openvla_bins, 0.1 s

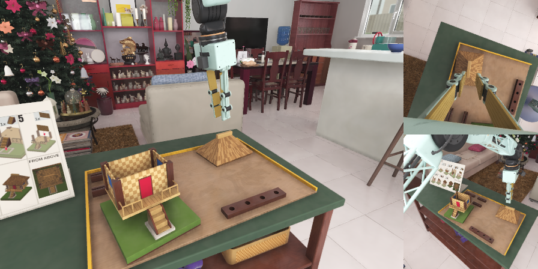R 71 -83 830, 15 88 45, 56 30 -77, 33. Base. Camera 435, -1 -92 -39

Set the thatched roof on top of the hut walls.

130 136 134 129 129 127 48 128 128 128
